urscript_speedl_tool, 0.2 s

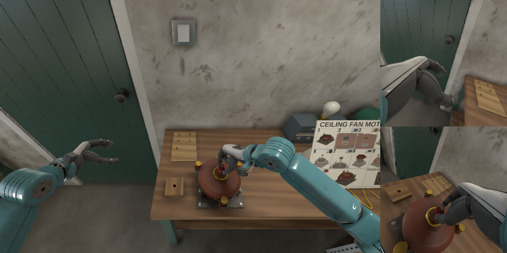R 122 486 297, -24 97 -9, -34 0 94, 11, tips 15 28 125, 15 64 126, 7 44 68. L -286 430 324, 63 64 44, 57 0 -82, 69, tips 15 -5 124, 24 -89 126, 6 -88 125. Base. Head 0 43. Camera 631, 0 68 73, 100 0 0

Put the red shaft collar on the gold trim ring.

speedl(in_tool([-0.015, 0.000, 0.056, 0.00, 0.00, 0.00]), a=5) # right
rq_move(255) # right
set_thumb([0.000, 0.000, 0.000]) # right
set_index([0.000, 0.000, 0.000]) # right
set_middle([0.000, 0.000, 0.000]) # right
speedl(in_tool([0.000, 0.000, 0.000, 0.00, 0.00, 0.00]), a=5) # left
rq_move(73) # left
set_thumb([0.000, 0.000, 0.000]) # left
set_index([0.000, 0.000, 0.000]) # left
set_middle([0.000, 0.000, 0.000]) # left
set_base([0.000, 0.000, 0.00])
set_head([0.00, 0.00])
